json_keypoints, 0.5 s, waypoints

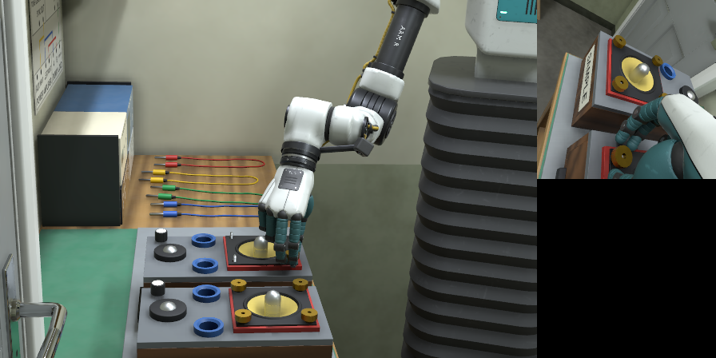R 530 -332 131, -1 -1 -100, 100 -8 -1, 27, tips 15 26 124, 24 68 125, 6 68 125, -10 40 65, -21 38 57. Base. Camera 1743 -95 697, -92 -21 -34, -24 97 4
{"arm": {"points": [530.9, -331.4, 250.6, 506.0, -330.7, 130.8, 553.1, -334.3, 130.3], "thumb": [14.7, 25.6, 124.0], "index": [23.8, 67.8, 125.4], "middle": [6.4, 67.8, 124.7], "ring": [-9.7, 40.4, 64.8], "little": [-21.2, 38.2, 57.1]}, "base": [0.0, 0.0, 0.000]}

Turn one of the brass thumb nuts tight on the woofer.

{"arm": {"points": [530.5, -331.2, 251.1, 518.8, -347.7, 131.3, 541.1, -316.0, 131.0], "thumb": [14.7, 29.5, 124.0], "index": [23.8, 62.8, 125.4], "middle": [6.5, 64.0, 124.9], "ring": [-9.8, 40.7, 65.5], "little": [-21.4, 39.5, 59.6]}, "base": [0.1, 0.0, 0.001]}
